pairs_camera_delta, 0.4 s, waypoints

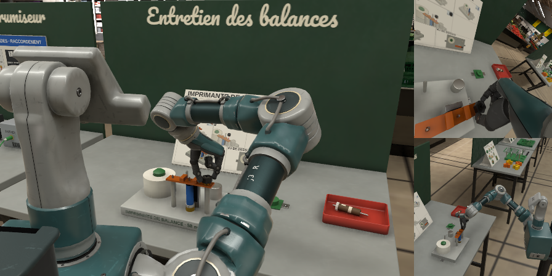R 0 102 998, -1 94 34, 92 -13 37, 15, tips 13 26 124, 15 67 125, 6 44 65, -9 40 58, -21 40 53. Base. Camera 572, 0 -94 -33

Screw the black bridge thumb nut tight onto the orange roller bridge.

position x=+1 y=+0 z=-1 rotation rx=+0.1 ry=-43.7 rz=-15.7 grip=+6 thumb thumb_x=+2 thumb_y=-4 thumb_z=+0 index index_x=+0 index_y=+4 index_z=+0 middle middle_x=+0 middle_y=+0 middle_z=+1 ring ring_x=+0 ring_y=+0 ring_z=+1 little little_x=+0 little_y=+0 little_z=+1 | base forward=+0 left=+0 turn_left=+0.0
